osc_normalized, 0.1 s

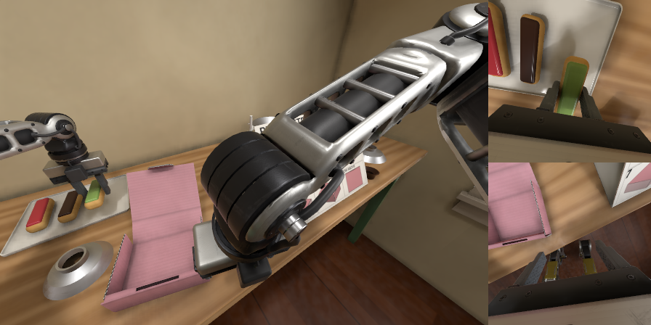R 262 -36 131, 22 3 -97, 12 -99 0, 95. L 564 347 62, 0 0 -100, 34 -94 0, 38. Base. Camera 127 -17 415, 81 -16 -56, -19 -98 0

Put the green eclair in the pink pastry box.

[0.000, 0.000, 0.000, 0.000, 0.000, 0.000, -0.72, 0.000, 0.001, 0.048, 0.000, 0.000, 0.000, 0.38, 0.000, 0.000, 0.000]
